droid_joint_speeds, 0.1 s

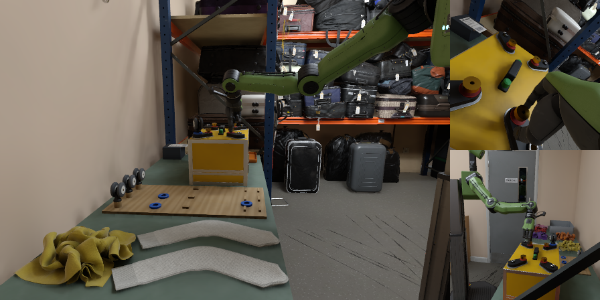R joints 33 46 53 -94 87, 438 -661 238, 0 0 -100, -44 -90 1, 19, tips 15 25 124, 15 75 126, 7 44 74, -10 40 66. Torso joints 890. Base. Camera 818 463 391, -29 -93 -20, -95 30 0

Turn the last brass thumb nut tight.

[0.05, 0.00, -0.14, -0.11, 0.02, 0.84, 0.000, 0.000, 0.000, 0.003, -0.018, -0.001, 0.000, 0.000, 0.000, 0.000, 0.000, 0.000, 0.000, 0.000, 0.000, 0.00]
